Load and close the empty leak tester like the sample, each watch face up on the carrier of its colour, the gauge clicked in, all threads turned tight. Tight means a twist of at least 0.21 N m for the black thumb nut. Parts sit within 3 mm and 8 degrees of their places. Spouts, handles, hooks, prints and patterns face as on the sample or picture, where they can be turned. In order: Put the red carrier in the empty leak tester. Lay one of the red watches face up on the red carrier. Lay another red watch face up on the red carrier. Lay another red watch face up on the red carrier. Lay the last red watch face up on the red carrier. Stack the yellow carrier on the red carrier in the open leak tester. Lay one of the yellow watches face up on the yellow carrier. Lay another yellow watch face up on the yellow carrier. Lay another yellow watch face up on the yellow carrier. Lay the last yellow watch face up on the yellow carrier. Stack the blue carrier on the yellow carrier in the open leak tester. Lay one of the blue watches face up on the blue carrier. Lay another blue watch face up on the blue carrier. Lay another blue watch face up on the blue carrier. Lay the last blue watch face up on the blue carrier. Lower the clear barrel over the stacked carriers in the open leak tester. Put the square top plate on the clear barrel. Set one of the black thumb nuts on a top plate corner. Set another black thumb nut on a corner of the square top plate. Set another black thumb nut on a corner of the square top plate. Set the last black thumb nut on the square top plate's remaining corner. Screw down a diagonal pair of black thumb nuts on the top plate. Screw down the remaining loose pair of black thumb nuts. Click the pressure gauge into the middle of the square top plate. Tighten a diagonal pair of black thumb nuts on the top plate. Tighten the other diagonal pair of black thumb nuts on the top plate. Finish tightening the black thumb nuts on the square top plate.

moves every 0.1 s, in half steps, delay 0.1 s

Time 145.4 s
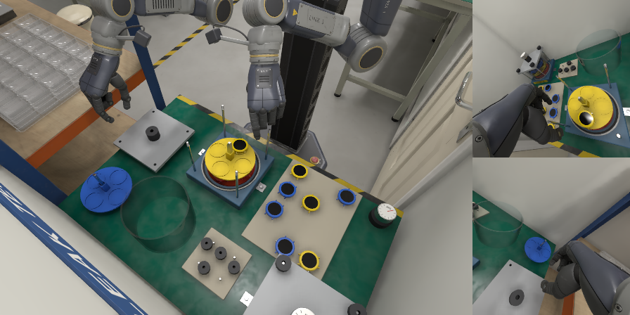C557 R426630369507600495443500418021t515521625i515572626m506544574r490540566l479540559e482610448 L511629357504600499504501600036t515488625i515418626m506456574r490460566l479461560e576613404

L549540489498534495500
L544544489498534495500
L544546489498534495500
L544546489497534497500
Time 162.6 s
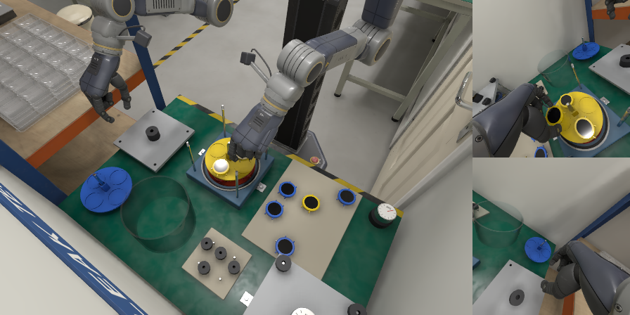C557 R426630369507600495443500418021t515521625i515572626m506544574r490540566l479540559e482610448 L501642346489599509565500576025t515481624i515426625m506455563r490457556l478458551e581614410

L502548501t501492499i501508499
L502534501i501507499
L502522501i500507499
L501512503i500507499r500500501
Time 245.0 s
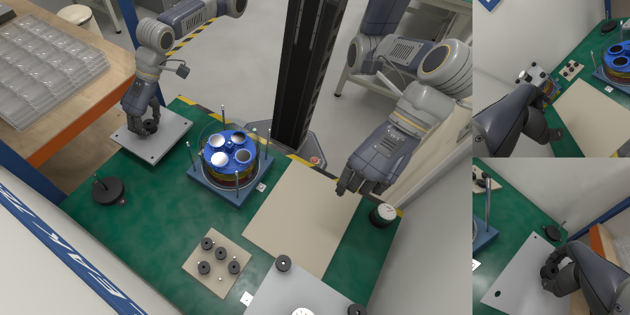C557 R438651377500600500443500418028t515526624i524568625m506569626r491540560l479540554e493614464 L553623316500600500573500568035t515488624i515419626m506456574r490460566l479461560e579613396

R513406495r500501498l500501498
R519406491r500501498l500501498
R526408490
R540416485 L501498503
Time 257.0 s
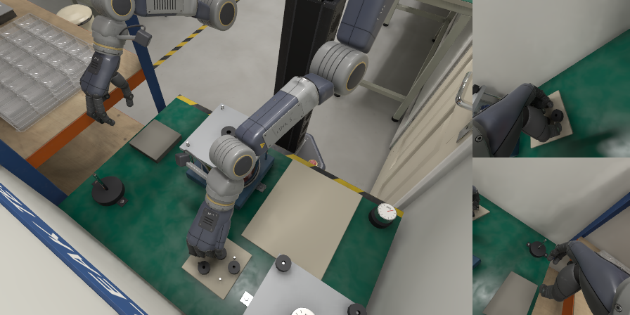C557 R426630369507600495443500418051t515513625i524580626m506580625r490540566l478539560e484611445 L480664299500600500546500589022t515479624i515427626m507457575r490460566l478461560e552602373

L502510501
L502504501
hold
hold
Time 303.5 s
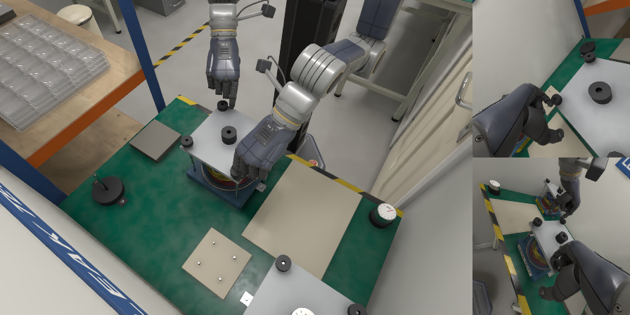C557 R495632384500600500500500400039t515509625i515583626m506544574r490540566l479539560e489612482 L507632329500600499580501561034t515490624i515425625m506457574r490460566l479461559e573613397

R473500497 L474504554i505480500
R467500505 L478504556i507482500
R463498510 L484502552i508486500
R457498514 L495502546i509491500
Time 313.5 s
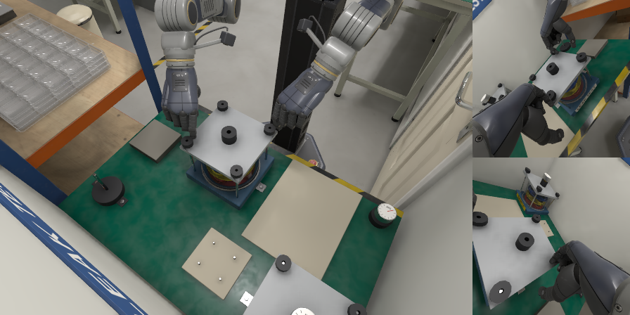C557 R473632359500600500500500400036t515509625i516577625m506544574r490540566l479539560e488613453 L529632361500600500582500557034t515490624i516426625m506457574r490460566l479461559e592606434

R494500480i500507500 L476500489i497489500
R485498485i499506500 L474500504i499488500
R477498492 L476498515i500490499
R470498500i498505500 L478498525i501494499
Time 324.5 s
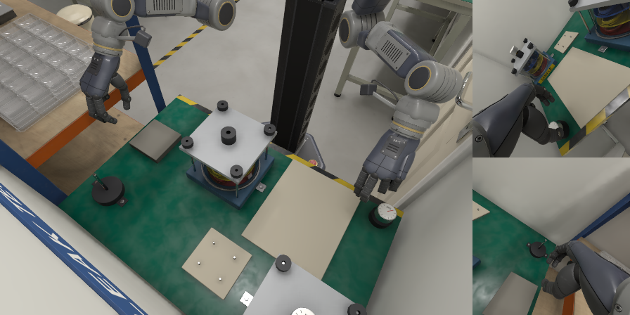C557 R426630369507600495443500418034t515523624i524572625m506572625r490540566l478539559e483611445 L575646324516598488567498574057t515489625i524417626m506417625r490460566l478461559e579612422

L554538458495494496500
L534532472495496496500
L516522488
L505510498498498499500
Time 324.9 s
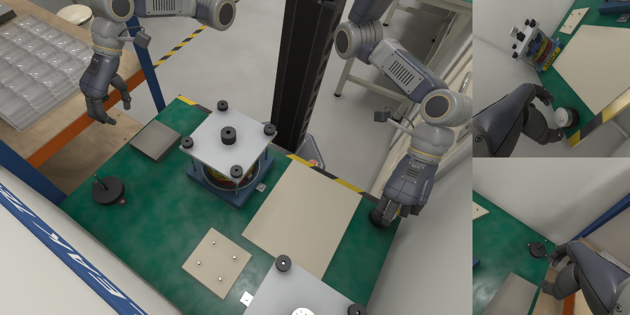C557 R426630368507600495443500418037t515521624i524573625m506573625r490540566l478539560e483611445 L586654315520597486564498577057t515489624i524417625m506417625r490460566l478461560e575613414

L501502503
hold
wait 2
R501498503
hold
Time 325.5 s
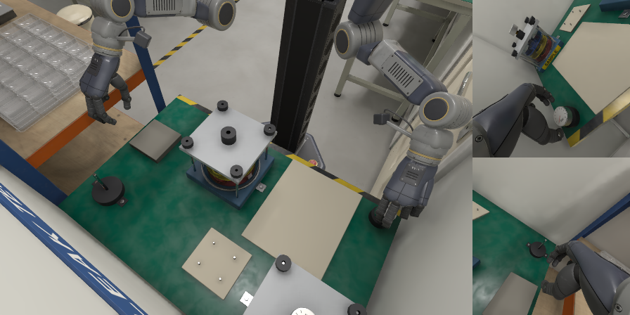C557 R426630368507600495443500418037t515521624i524573625m506573625r490540566l478539560e483611445 L586655315520597486564498577057t515489624i524417625m506417625r490460566l478461560e575613414

L498498504
hold
hold
hold
L501508503
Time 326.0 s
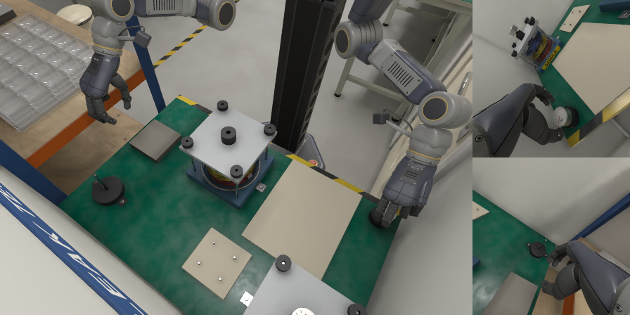C557 R426630369507600495443500418037t515521624i524573625m506573625r490540566l478539560e483611445 L586655316520597486564498577057t515489624i524417625m506417625r490460566l478461560e576613414

L503518503
L500524504
L501524503
L499520502
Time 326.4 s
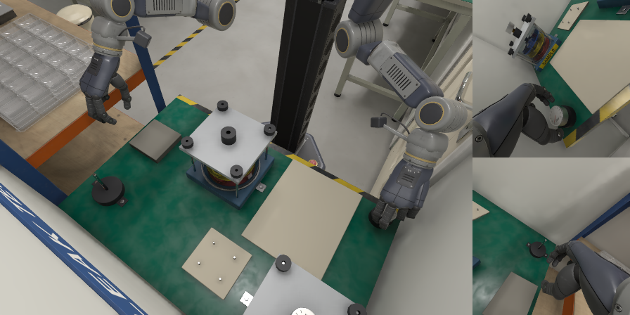C557 R426630369507600495443500418037t515521624i524573625m506573625r490540566l478539560e483611445 L586659316520597486564498577057t515489624i524417625m506417625r490460566l478461560e576613415

L502516501
hold
hold
L499498502
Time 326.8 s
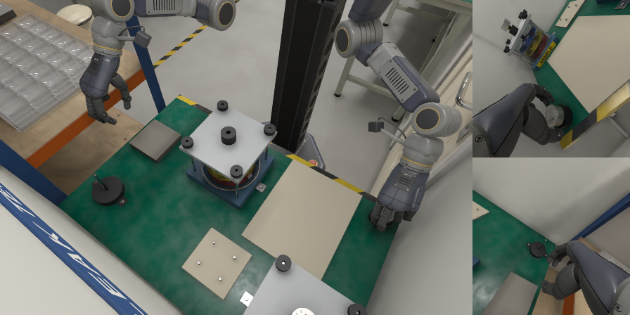C557 R426630369507600495443500418037t515521624i524573625m506573625r490540566l478539560e483611445 L586662316520597486564498577057t515489624i524417625m506417625r490460566l478461560e576613415

hold
Lt500496500i500504500m500504500
Lt500495500i500505500m500505500
Li500505500m500505500
Lt500496500i500505500m500505500
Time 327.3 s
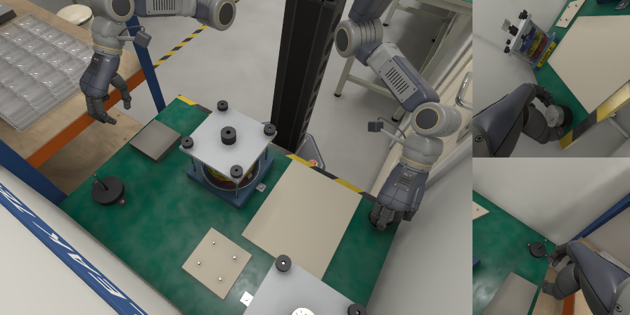C557 R426630369507600495443500418037t515521624i524573625m506573625r490540566l478539560e483611445 L586662316520597486564498577050t515486625i524421626m506421625r490460566l478461560e576613415

Lt500496500i500505500m500505500
Lt500496500i500505500m500505500
Lt500496500i500505500m500505500
Lt500499500i500505500m500505500
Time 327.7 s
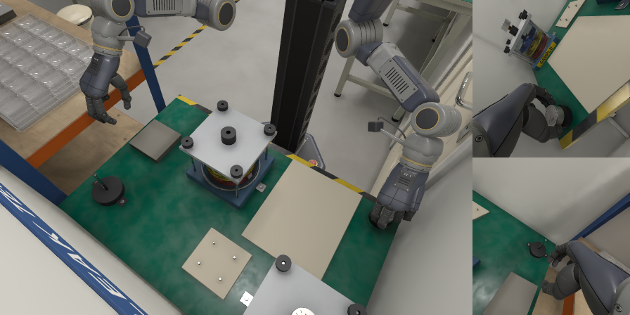C557 R426630369507600495443500418037t515521624i524573625m506573625r490540566l478539560e483611445 L586662316520597486564498577040t515482625i524427626m506426626r490460566l478461560e576613415

Li500501500m500501500
Lt501492499i500503499m500503499r500500499l501500499
Lt501484497i499505499m500505498r500500497l501500497
Lt501480496i499508498m500508497
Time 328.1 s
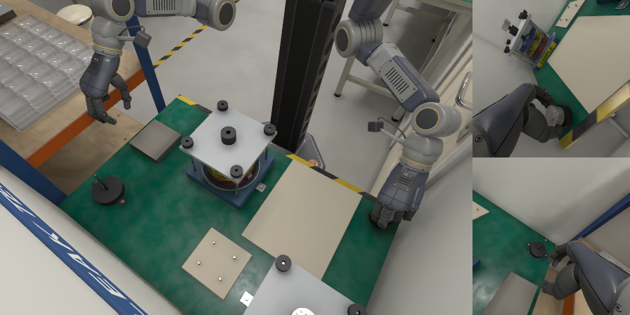C557 R426630369507600495443500418037t515521624i524573625m506573625r490540566l478539560e483611445 L586662316520597486564498577038t515482625i524429625m506428626r490460566l479461559e576613415

L501496503t501482496r500500497l501500497
L501482503t501482496i499510498m500510497r500500497l501500497
L499464502r500500497
L495444502r500500497l500500498
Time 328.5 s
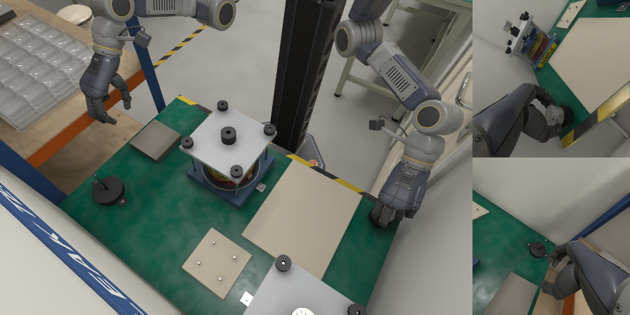C557 R426630368507600495443500418037t515521624i524573625m506573625r490540566l478539560e483611445 L586660316520597486564498577036t515480624i524429625m506428625r490460562l480461555e576613415

L486430507r500500497l500500498
L459430519
L432438531r500499498l500499498
L416444537
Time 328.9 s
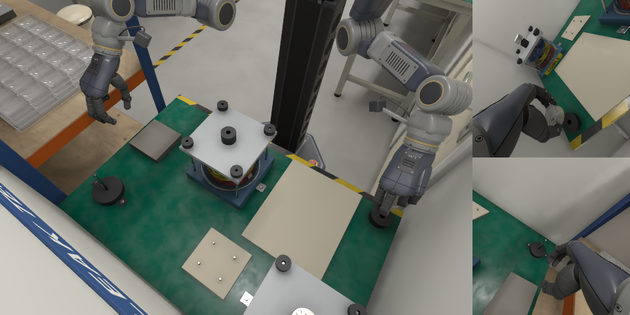C557 R426630368507600495443500418037t515521624i524573625m506573625r490540566l478539560e483611445 L579646318520597486564498577036t515480624i524429625m507428625r491460559l479461553e577613416

L414446536
L414446536r499499499l500499499
L414448536
L414448536
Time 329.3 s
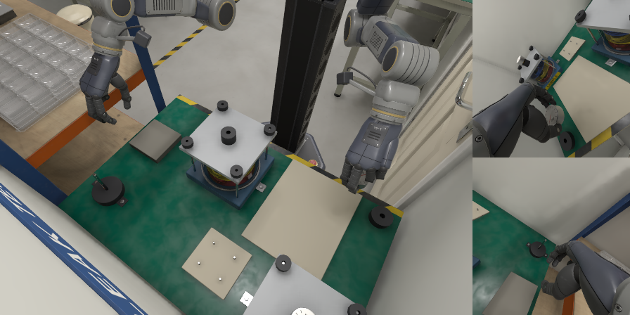C557 R426630369507600495443500418037t515521624i524573625m506573625r490540566l478539560e483611445 L560634326520597486564498577036t515480624i524429625m507428625r490459557l479459551e581612422

L414446536r500499499l500499499
L412446535
L414448536
L414450536
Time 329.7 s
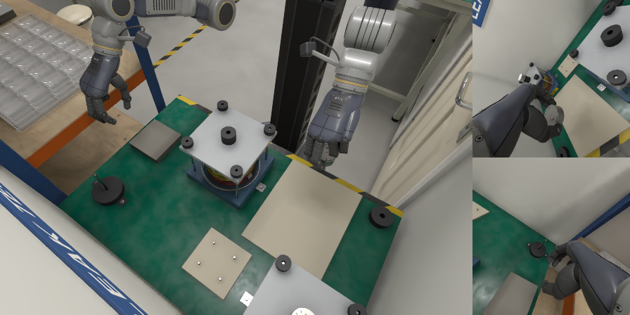C557 R426630369507600495443500418037t515521624i524573625m506573625r490540566l478539560e483611445 L541622334520597486564498577036t515480624i524429625m507428625r490458556l478458551e583613417

L411458537
L409472537
L409486538
L411494539
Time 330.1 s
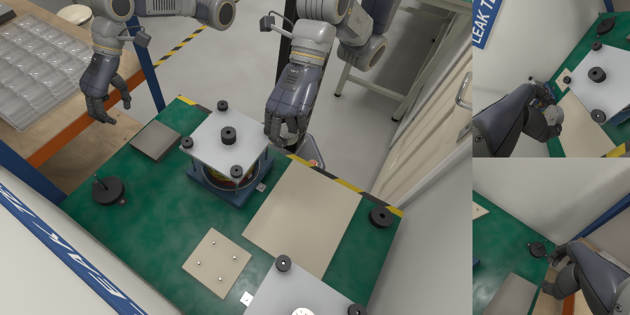C557 R426630369507600495443500418037t515521624i524573625m506573625r490540566l478539560e483611445 L521615341520597486563498577036t515480624i524429625m507428625r490458556l478458550e576614405

L411498539
L411498537
L415500534
L435510528
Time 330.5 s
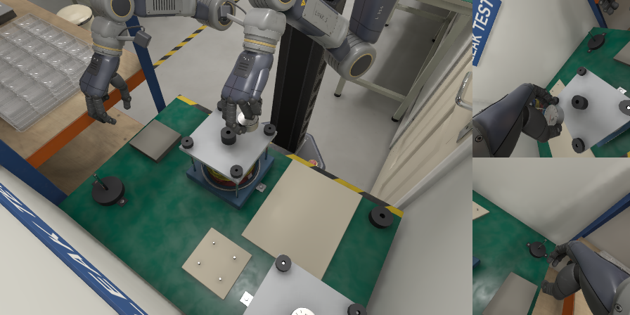C557 R426630369507600495443500418037t515521624i524573625m506573625r490540566l478539560e483611445 L501614349520597486563498577036t515480624i524429625m507428625r490458556l478458550e566613396

L461520520
L483522510
L498518504
L504510502
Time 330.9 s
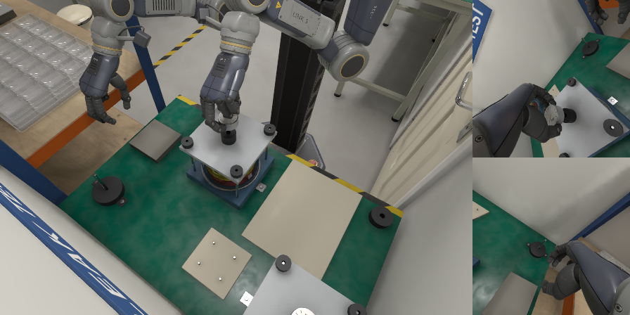C557 R426630369507600495443500418037t515521624i524573625m506573625r490540566l478539560e483611445 L493619352520597486563498577036t515480624i524429625m507428625r490458556l478458550e562612394

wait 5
L504498502
hold
hold
hold
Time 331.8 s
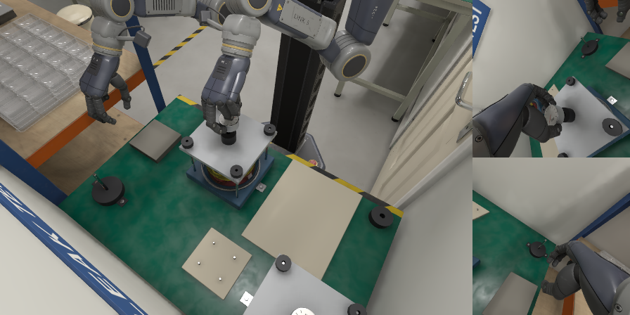C557 R426630369507600495443500418037t515521624i524573625m506573625r490540566l478539560e483611445 L493619352520597486564498577036t515480624i524429625m507428625r490458556l478458550e563612395

L500504500
L498508499
L500510500
L502510501
L502508501
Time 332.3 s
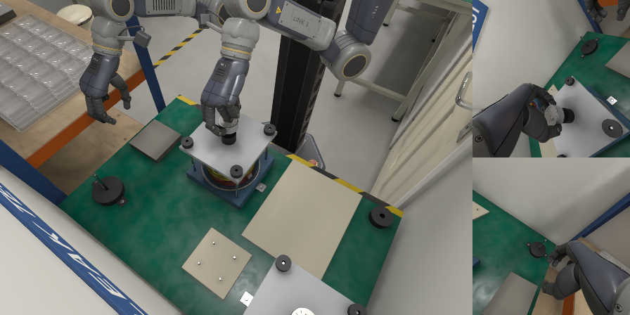C557 R426630369507600495443500418037t515521624i524573625m506573625r490540566l478539560e483611445 L493621352520597486564498577036t515480624i524429625m507428625r490458556l478458550e564612395

L502510501
hold
L504510500
hold
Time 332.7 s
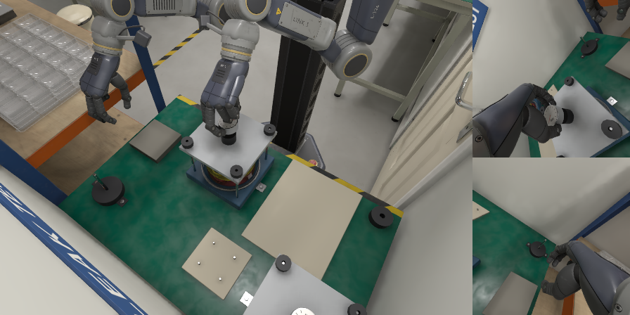C557 R426630369507600495443500418037t515521624i524573625m506573625r490540566l478539560e483611445 L492622352519597486564499577036t514480624i524429625m507429625r490458556l478458550e564612395

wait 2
Lt503481496r500499500
hold
L504506500
hold
L503504499
L502502501
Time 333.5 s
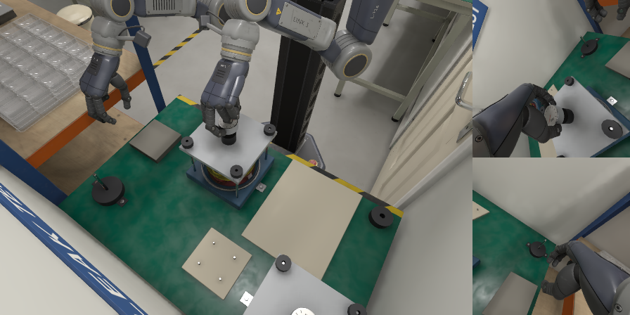C557 R426630369507600495443500418037t515521624i524573625m506573625r490540566l478539560e483611445 L493622352520597486564499577036t515481624i524429625m507429625r490457556l478458550e564612395

L501502503
L503500503
hold
L503500503
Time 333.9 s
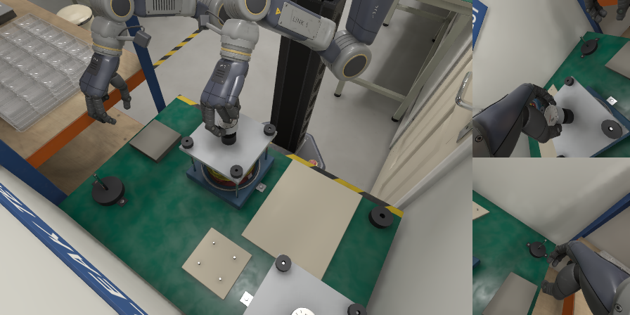C557 R426630369507600495443500418037t515521624i524573625m506573625r490540566l478539560e483611445 L493621352520597486564498577036t515481624i524429625m507429625r490457556l478458550e563612395

L505498504
L505498502
L503502499
L501504498
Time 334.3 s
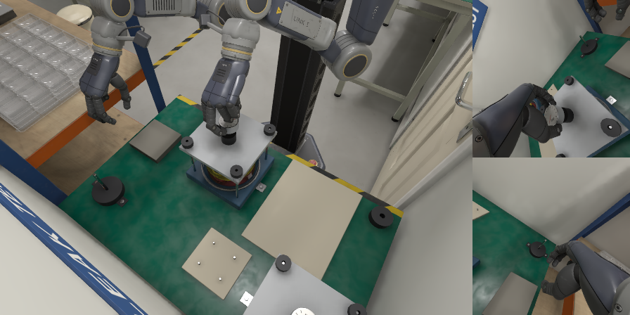C557 R426630369507600495443500418037t515521624i524573625m506573625r490540566l478539560e483611445 L493621352520597486564498577036t516481624i524429625m507429625r490457556l478458550e564612395

L502504501
L502506501
L501504498
L500502496
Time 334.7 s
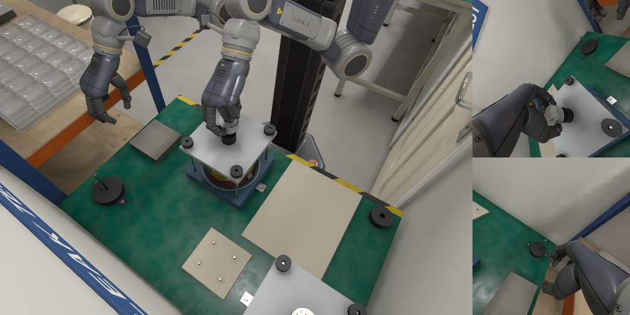C557 R426630369507600495443500418037t515521624i524573625m506573625r490540566l478539560e483611445 L493621352520597486564498577036t515481624i524429625m506429625r490457556l478458550e564612395

hold
L503500497
L501498498
L499500497
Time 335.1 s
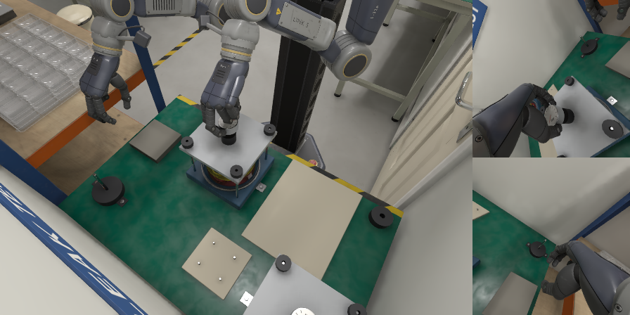C557 R426630369507600495443500418037t515521624i524573625m506573625r490540566l478539560e483611445 L493621352520597486564498577036t516481624i524429625m507429625r490457556l478458550e563612395

hold
L501496503
L501500503
L500504500
